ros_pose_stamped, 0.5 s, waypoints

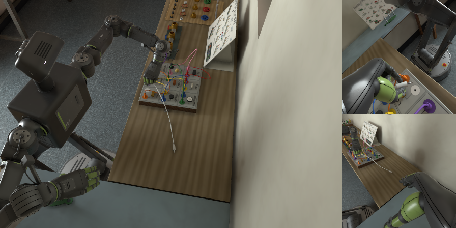R 323 -279 378, -31 38 -87, 77 64 1, 96, tips 15 -12 123, 21 106 124, 4 106 125, -13 107 122, -28 104 102. L 280 409 117, -11 2 -99, 12 99 0, 1, tips 15 -36 124, 16 -59 125, 6 -45 64, -11 -43 57, -22 -41 52. Base. Camera 722 -526 1247, -18 56 -81, 94 34 2
right_pose: {position: {x: 0.3226, y: -0.2788, z: 0.3778}, orientation: {x: -0.410, y: -0.875, z: -0.111, w: 0.231}}
right_gripper: {position: 0.0960}
right_thumb: {thumb_x: 0.0150, thumb_y: -0.0121, thumb_z: 0.1231}
right_index: {index_x: 0.0211, index_y: 0.1057, index_z: 0.1242}
right_middle: {middle_x: 0.0040, middle_y: 0.1063, middle_z: 0.1253}
right_ring: {ring_x: -0.0125, ring_y: 0.1067, ring_z: 0.1216}
right_little: {little_x: -0.0281, little_y: 0.1044, little_z: 0.1022}
left_pose: {position: {x: 0.2802, y: 0.4095, z: 0.1174}, orientation: {x: -0.062, y: -0.997, z: -0.006, w: 0.054}}
left_gripper: {position: 0.0014}
left_thumb: {thumb_x: 0.0154, thumb_y: -0.0358, thumb_z: 0.1236}
left_index: {index_x: 0.0160, index_y: -0.0595, index_z: 0.1250}
left_middle: {middle_x: 0.0064, middle_y: -0.0450, middle_z: 0.0637}
left_ring: {ring_x: -0.0105, ring_y: -0.0426, ring_z: 0.0568}
left_little: {little_x: -0.0219, little_y: -0.0415, little_z: 0.0515}
base: {forward: 0.0000, left: 0.0000, turn_left: 0.000}

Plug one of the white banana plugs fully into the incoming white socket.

right_pose: {position: {x: 0.3224, y: -0.2788, z: 0.3778}, orientation: {x: -0.410, y: -0.875, z: -0.112, w: 0.230}}
right_thumb: {thumb_x: 0.0149, thumb_y: -0.0120, thumb_z: 0.1231}
right_index: {index_x: 0.0211, index_y: 0.1056, index_z: 0.1243}
left_pose: {position: {x: 0.2761, y: 0.4005, z: 0.1442}, orientation: {x: -0.062, y: -0.989, z: 0.012, w: -0.132}}
left_gripper: {position: 0.0000}
left_thumb: {thumb_x: 0.0163, thumb_y: -0.0421, thumb_z: 0.1220}
left_index: {index_x: 0.0163, index_y: -0.0531, index_z: 0.1236}
left_middle: {middle_x: 0.0063, middle_y: -0.0450, middle_z: 0.0638}
left_ring: {ring_x: -0.0107, ring_y: -0.0428, ring_z: 0.0565}
left_little: {little_x: -0.0216, little_y: -0.0414, little_z: 0.0512}
base: {forward: 0.0000, left: 0.0001, turn_left: 0.000}
